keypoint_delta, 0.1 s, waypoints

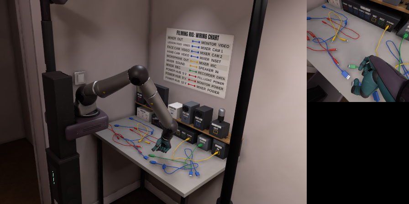R 46 797 1330, -57 81 -9, 46 41 79, 16, tips 17 25 106, 17 69 108, 6 43 74, -10 40 66, -21 39 59. Base. Camera 858, 2 34 94, 100 -5 0

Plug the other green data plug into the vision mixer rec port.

R497493497523521521514505521t500500500i500500499m500500500r500500500l500500500 B500500500
